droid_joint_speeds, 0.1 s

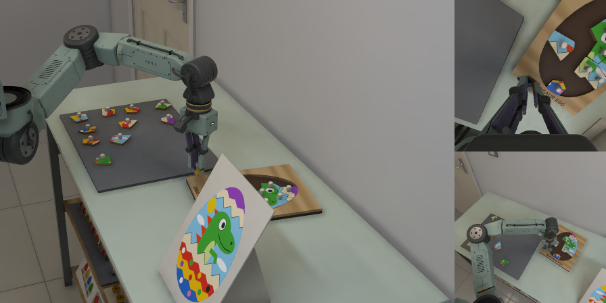R joints -50 108 84 109 -109 -90 -88, 683 -50 905, -1 0 -100, 49 -87 0, 9. Torso joints 611. Base. Camera 126 -1505 1766, 35 81 -47, 92 -39 2

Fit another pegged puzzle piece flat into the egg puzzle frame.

[0.36, 0.09, 0.11, -0.12, -0.06, 0.08, -0.92, 1.00, 0.001, 0.000, 0.000, 0.00]
